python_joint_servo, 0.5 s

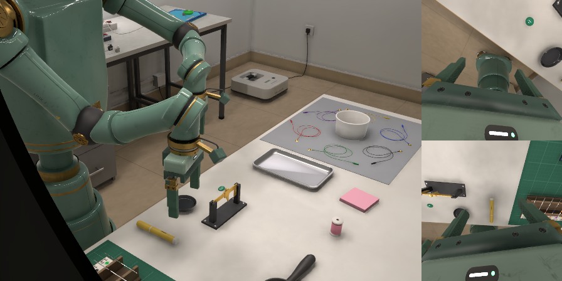R joints 36 -16 15 90 86 159 96, 491 -229 143, 0 -1 -100, -5 -100 1, 110. L joints 57 30 -77 105 94 -111 107, 396 110 102, 0 0 -100, 0 -100 0, 110. Torso joints 406. Camera 800 -1061 756, -26 85 -47, 96 30 1
right.servo_j([0.629, -0.279, 0.266, 1.574, 1.493, 2.781, 1.679])
right.gripper.move(0.110)
left.servo_j([0.996, 0.525, -1.346, 1.825, 1.639, -1.939, 1.861])
left.gripper.move(0.110)
torso.move(0.406)

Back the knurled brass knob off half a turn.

right.servo_j([0.753, -0.325, 0.022, 1.273, 1.807, 2.566, 2.303])
left.servo_j([0.994, 0.524, -1.345, 1.823, 1.637, -1.937, 1.859])
